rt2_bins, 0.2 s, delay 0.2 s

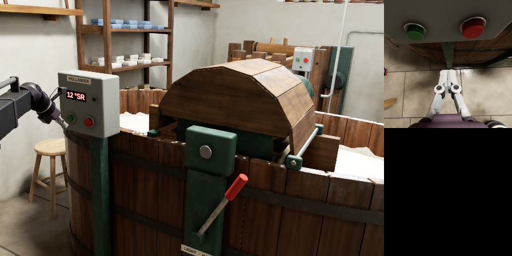R 245 832 920, 48 48 -73, 71 -71 0, 0. Camera 340 -489 1310, 28 91 -29, 96 -28 5

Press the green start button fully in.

0 126 131 128 128 128 128 255
